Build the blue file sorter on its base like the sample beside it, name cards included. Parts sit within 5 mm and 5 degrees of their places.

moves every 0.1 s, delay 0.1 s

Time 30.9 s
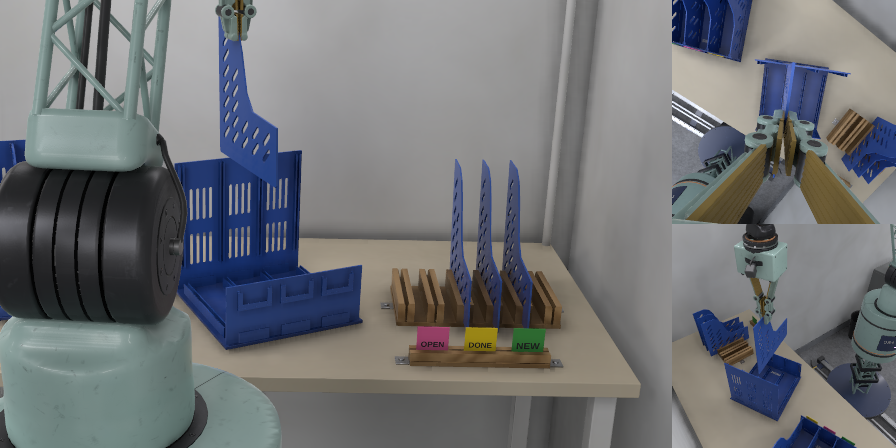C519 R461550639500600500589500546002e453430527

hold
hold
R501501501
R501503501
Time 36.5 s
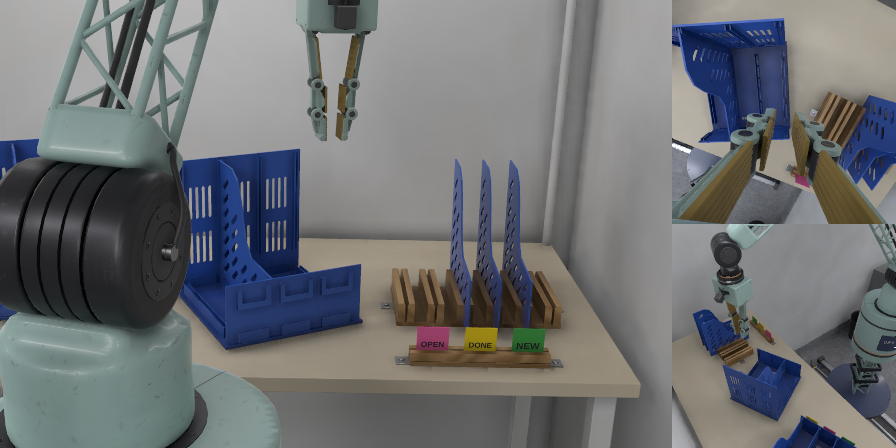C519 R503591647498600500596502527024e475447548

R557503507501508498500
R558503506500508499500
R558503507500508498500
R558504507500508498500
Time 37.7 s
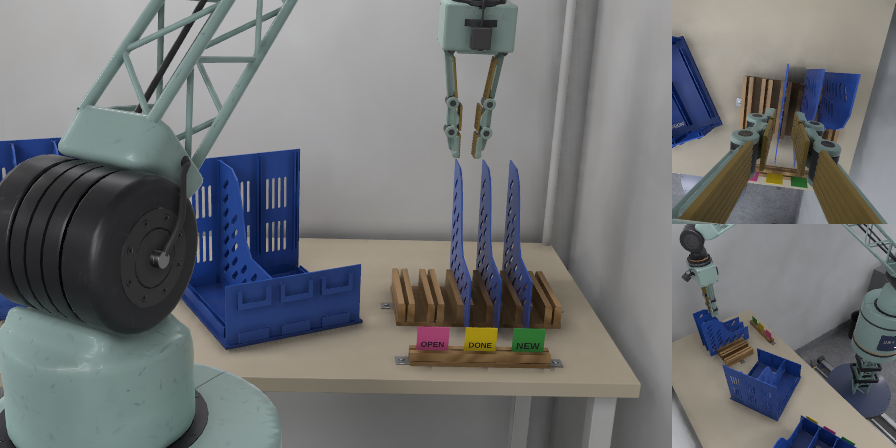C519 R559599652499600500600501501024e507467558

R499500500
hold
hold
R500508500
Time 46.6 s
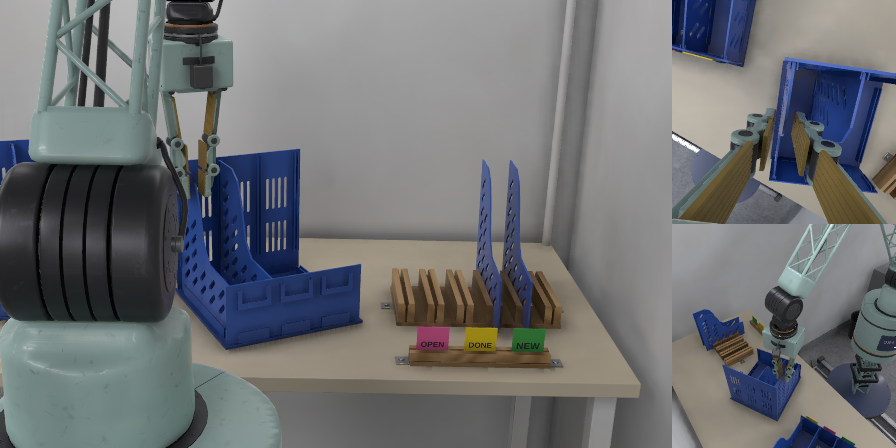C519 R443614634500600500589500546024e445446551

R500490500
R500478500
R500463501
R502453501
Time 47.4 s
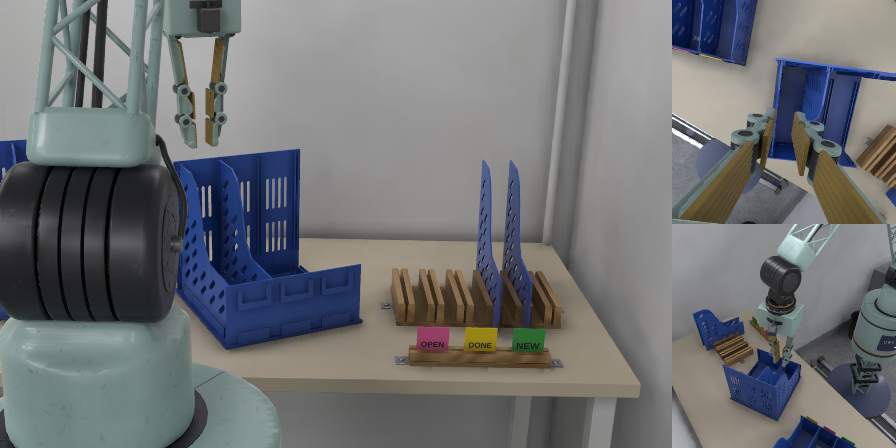C519 R448591635500600500590500544024e447437540

R555500509500506500500
R556503509500506500500
R556502508500506499500
R556502509500505499500
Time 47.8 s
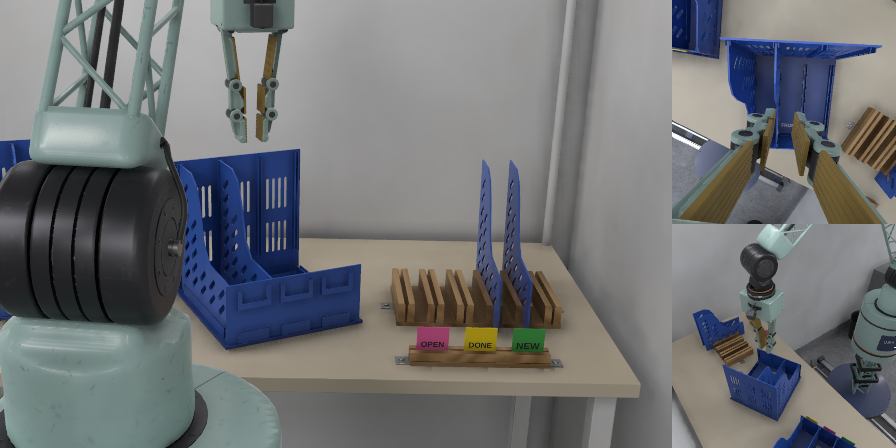C519 R470590638499600500593501537024e457439541

R556503509500505499500
R556502508501506499500
R556502509501506498500
R556502508500506498500
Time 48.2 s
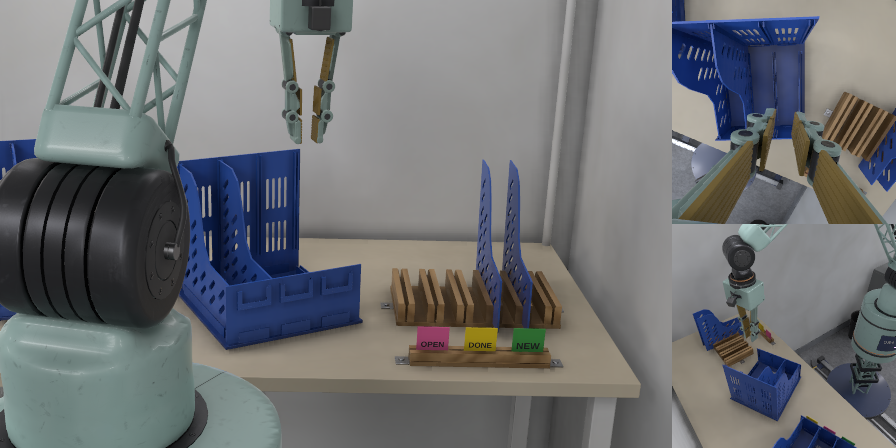C519 R493591641498600500596502529024e469443544

R556503509500506498500
R556503509501506498500
R555502509501506498500
R555502509501506498500
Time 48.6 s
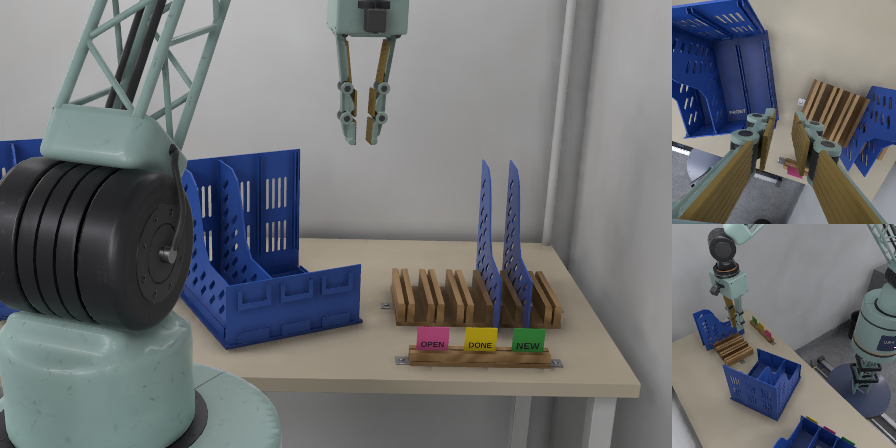C519 R515592644499600499598501521024e481448548

R556503509500505498500
R556502508501505498500
R555502509501506499500
R555502509501506499500
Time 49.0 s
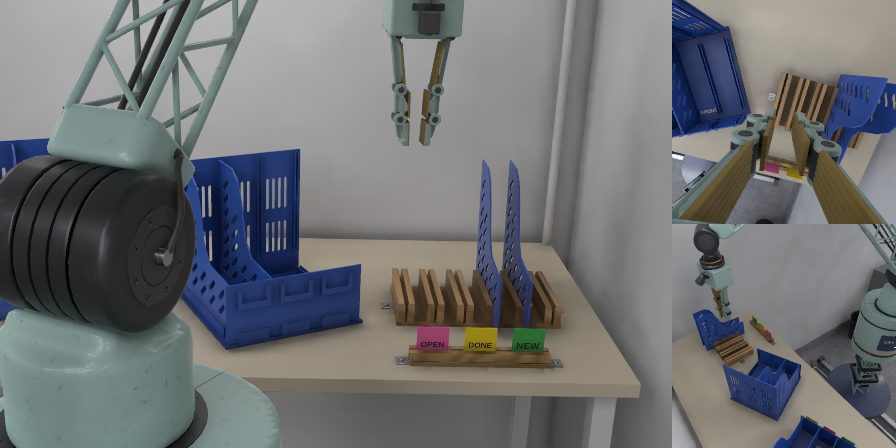C519 R538593648499600499599501513024e493455551

R555503509501506498500
R555503509501506498500
R550505508501505498500
R543508507500504499500
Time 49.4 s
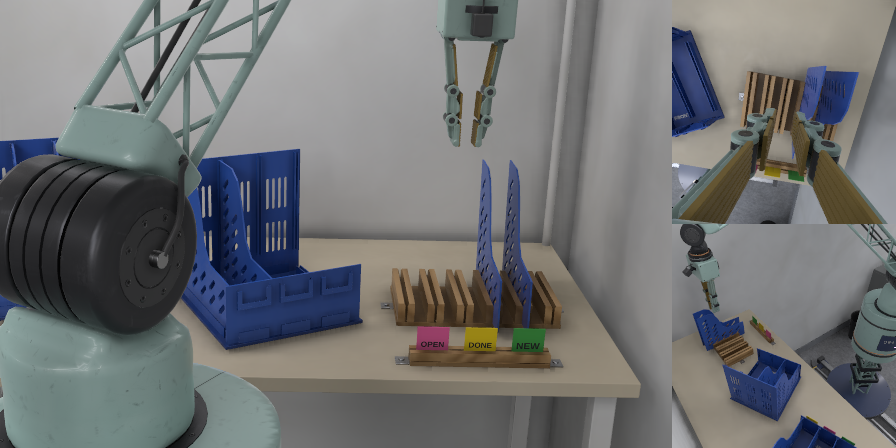C519 R561593651499600500600501505024e506464555

R528514505501503498500
R514517503501502498500
R503512501
hold
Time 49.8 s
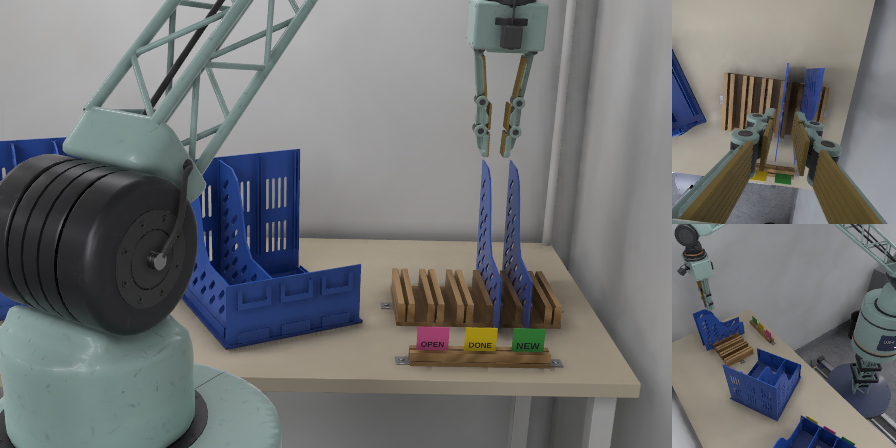C519 R571599652499600500600501501024e514472558

hold
hold
R500509501
R500518500
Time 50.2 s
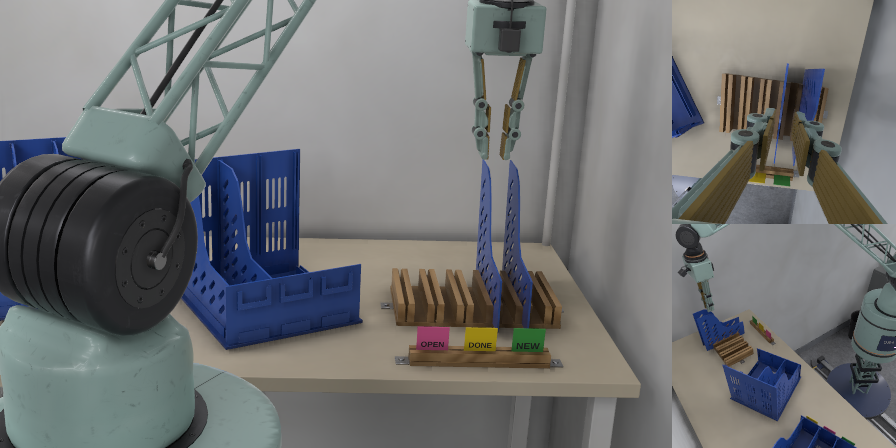C519 R571599652500600500600500501024e514472558

R500525500
R500526500
R500523500
R499520500
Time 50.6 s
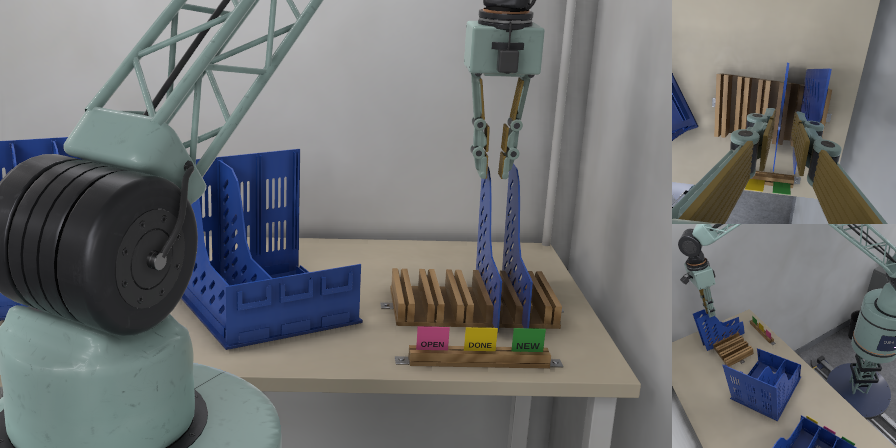C519 R571609652500600500600500501024e515475560

R500512500
hold
hold
R500499500500500500476
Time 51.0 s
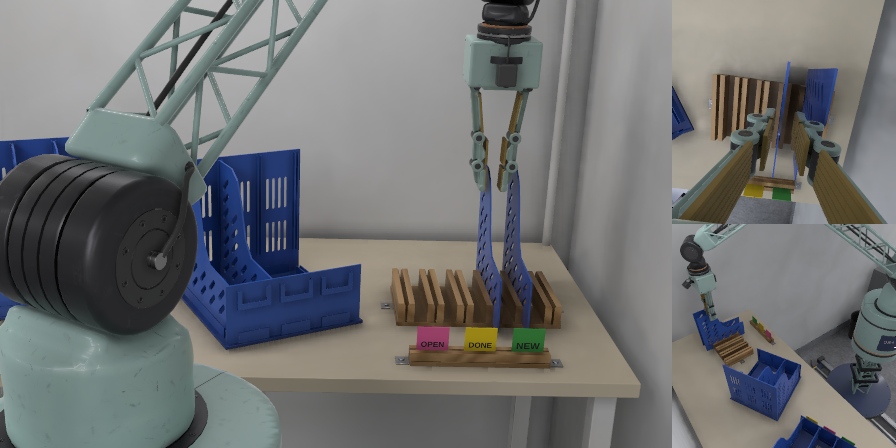C519 R571613652500600500600500501024e516477562

hold
hold
hold
hold
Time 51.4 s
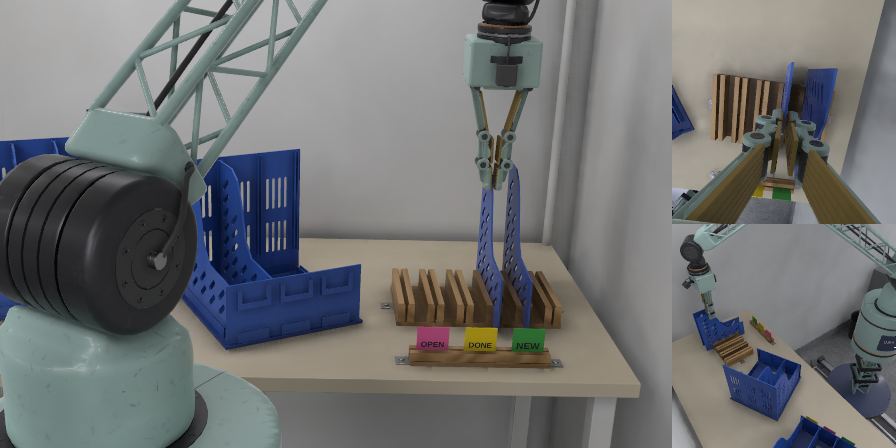C519 R571613652500600500600500501002e516477562

hold
R500498500
R500489500
R499478500
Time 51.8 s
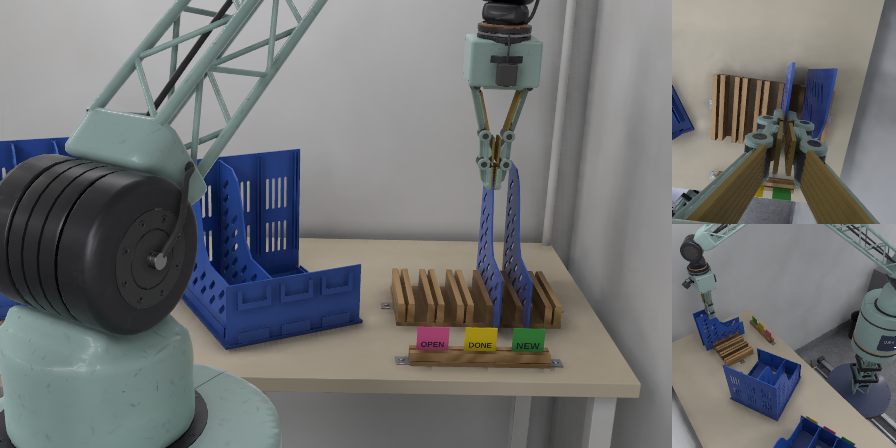C519 R571613652500600500600500501002e516477562

R498462500
R494453500500499500500
R481453499500497500500
R467461499500495500500
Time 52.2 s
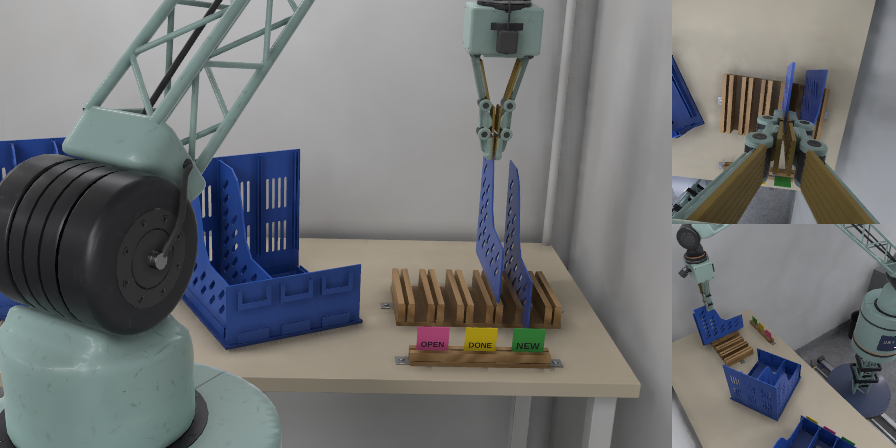C519 R570597652500600501600500502002e513471558

R456469499499494500500
R451471498498493501500
R449472498498493501500
R449472499499493501500
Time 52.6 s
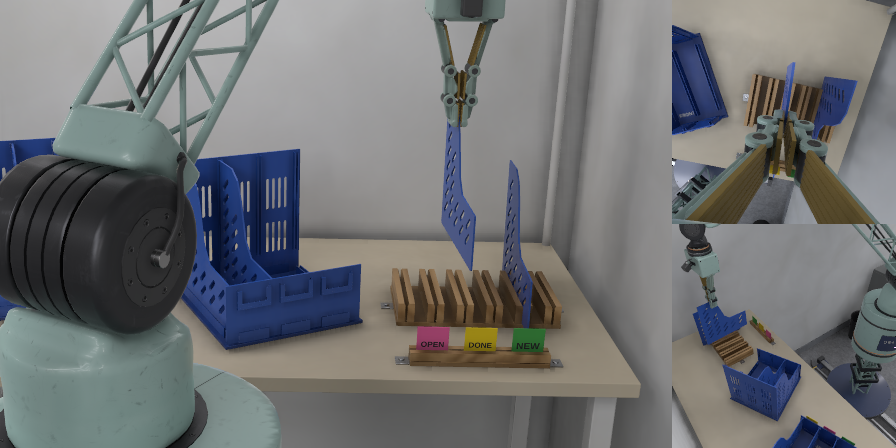C519 R552584652501600501599499511002e502460553

R449472499499493501500
R449472498499493502500
R450473498499493502500
R450472498499493501500
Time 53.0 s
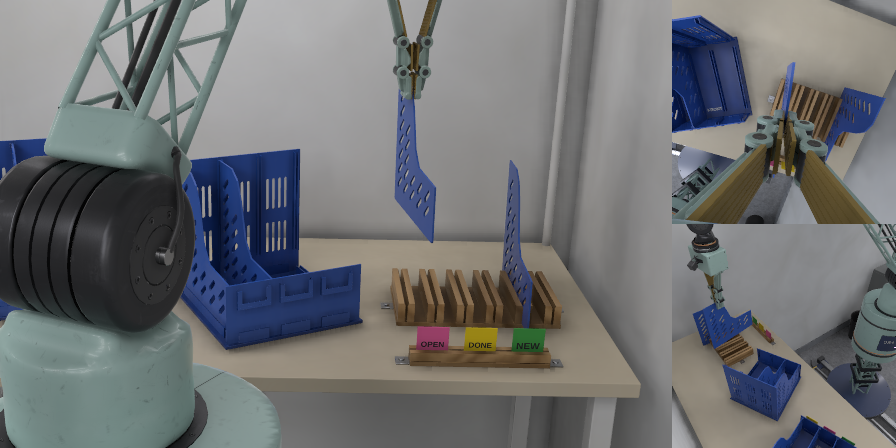C519 R531573652501600501598499520002e489451548

R449472498499493501500
R449472499499493501500
R449473499499492502500
R449473499499492502500
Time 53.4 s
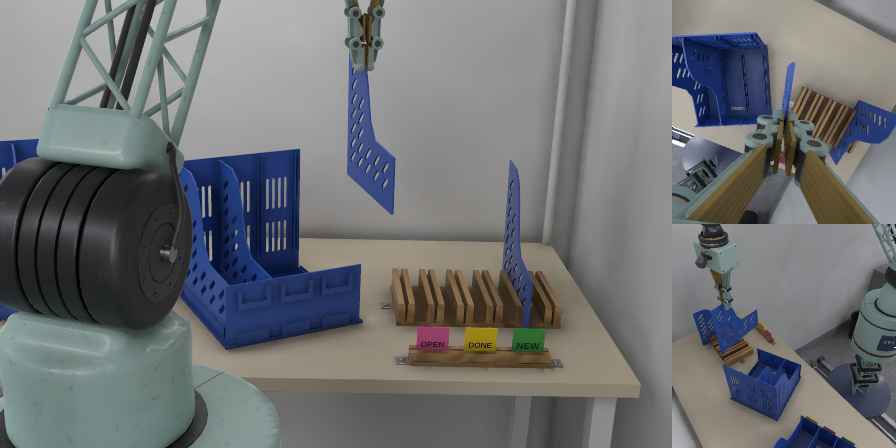C519 R510561651501600500595498530002e477443543

R449472498500493501500
R450472498500493501500
R451473498499493501500
R455477499499494502500
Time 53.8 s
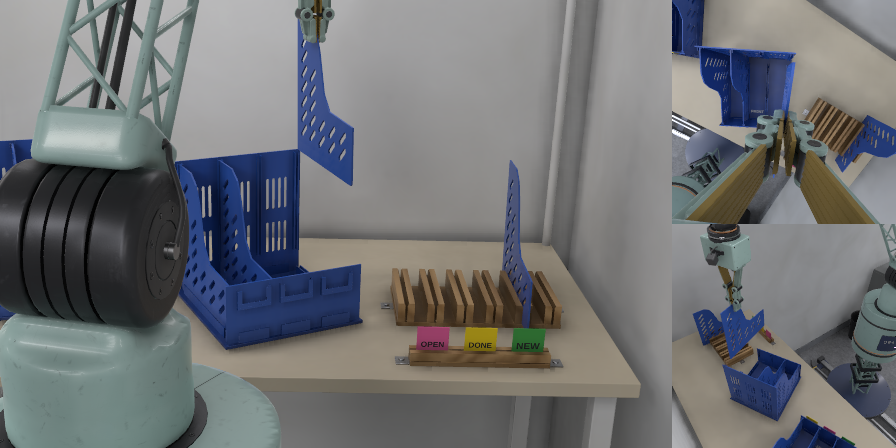C519 R489550651501600501592498540002e467438538

R465490499499495502500
R477503500
R488514501
R496516500500499501500
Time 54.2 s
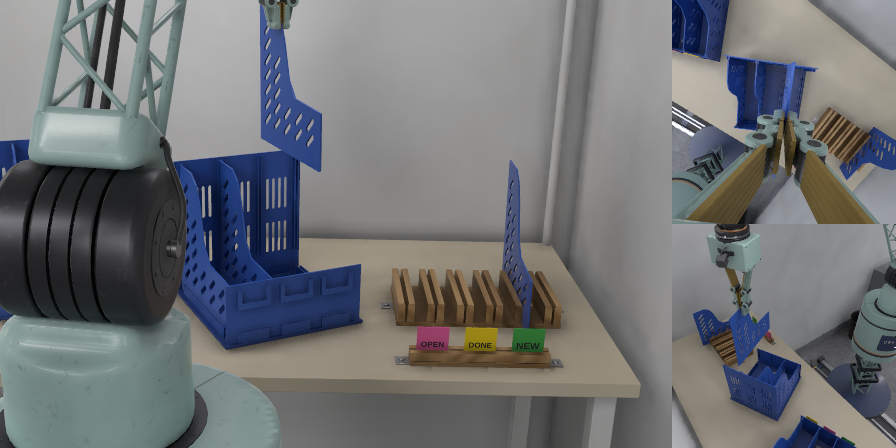C519 R476547651501600500589499545002e460436536

R500511499
hold
hold
hold
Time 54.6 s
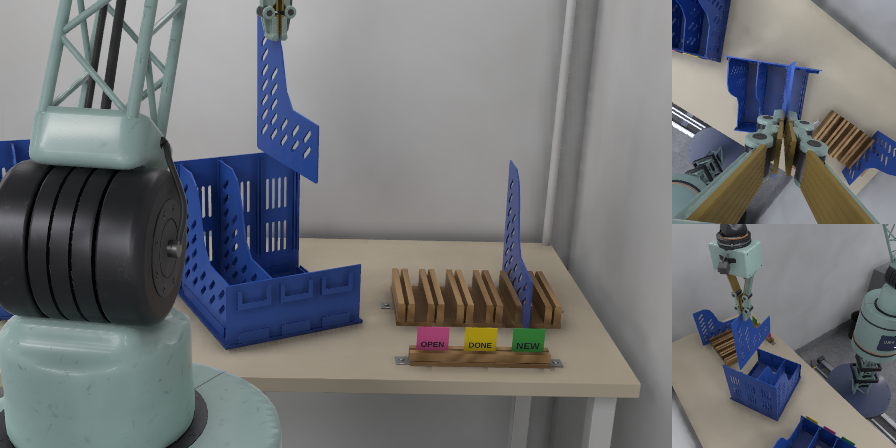C519 R476551650500600500589500546002e460436537

R500504500
R501508499
R501512499
R500513499
